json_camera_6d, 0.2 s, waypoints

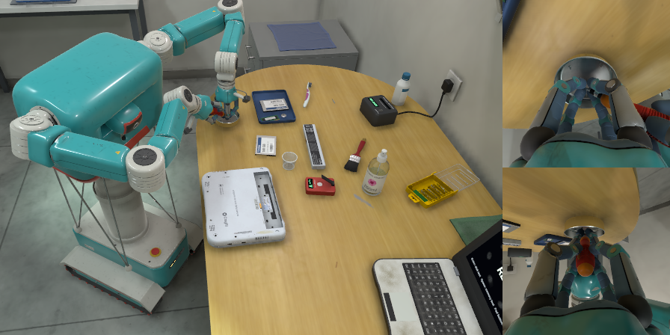R -129 -195 1416, 42 4 91, -28 -94 17, 17, tips 0 -16 122, 14 0 122, 0 14 122, -16 0 122. L -90 -193 1491, -3 72 70, 16 69 -71, 7, tips 0 11 124, 9 0 123, 0 -9 124, -11 0 124. Base. Camera 1674, 3 -72 -69
{"right": {"position": [-0.129, -0.195, 1.416], "rotation": [-0.864, 0.329, 0.382, -0.283, -0.944, 0.172], "gripper": 0.017, "thumb": [0.000, -0.016, 0.122], "index": [0.014, 0.000, 0.122], "middle": [0.000, 0.014, 0.122], "ring": [-0.016, 0.000, 0.122]}, "left": {"position": [-0.090, -0.193, 1.491], "rotation": [0.987, -0.087, 0.134, 0.157, 0.691, -0.706], "gripper": 0.007, "thumb": [0.000, 0.011, 0.124], "index": [0.009, 0.000, 0.123], "middle": [0.000, -0.009, 0.124], "ring": [-0.011, 0.000, 0.124]}, "base": [0.000, 0.000, 0.000]}

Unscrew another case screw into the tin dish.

{"right": {"position": [-0.129, -0.195, 1.416], "rotation": [-0.864, 0.328, 0.382, -0.282, -0.944, 0.173], "gripper": 0.002, "thumb": [0.000, 0.006, 0.107], "index": [-0.016, 0.009, 0.100], "middle": [0.005, -0.022, 0.092], "ring": [0.014, 0.009, 0.101]}, "left": {"position": [-0.090, -0.194, 1.491], "rotation": [0.987, -0.087, 0.134, 0.157, 0.691, -0.706], "gripper": 0.007, "thumb": [0.000, 0.011, 0.123], "index": [0.003, 0.000, 0.122], "middle": [0.000, -0.009, 0.124], "ring": [-0.011, 0.000, 0.123]}, "base": [0.000, 0.000, 0.000]}
